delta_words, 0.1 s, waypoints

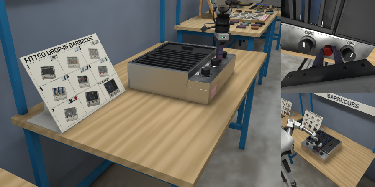R 381 415 1329, 0 100 0, 5 0 100, 29. Base. Camera 543, -1 42 91, 100 2 0

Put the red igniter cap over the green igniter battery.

R down 2 near 1 cw 28 tipright 1 close 29 B500500500
